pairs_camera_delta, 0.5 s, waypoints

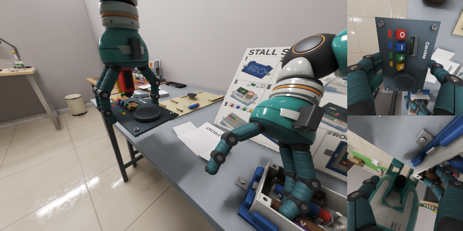R 120 109 179, -48 88 -7, 88 47 -6, 108, tips 0 -65 145, 12 72 146, -12 49 147. L -90 -20 271, -1 88 47, 70 -33 63, 97, tips 0 58 146, 12 -56 147, -12 -56 147. Base. Head 35 28. Camera 245, 0 -88 -47

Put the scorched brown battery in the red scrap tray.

R: position x=+17 y=-58 z=-25 rotation rx=+0.1 ry=+0.9 rz=+0.7 grip=-3 thumb thumb_x=+0 thumb_y=+0 thumb_z=+0 index index_x=+0 index_y=-14 index_z=+5 middle middle_x=+0 middle_y=+10 middle_z=+0 | L: position x=+0 y=+0 z=+0 grip=-15 thumb thumb_x=+0 thumb_y=-43 thumb_z=-6 index index_x=+0 index_y=+37 index_z=-3 middle middle_x=+0 middle_y=+37 middle_z=-3
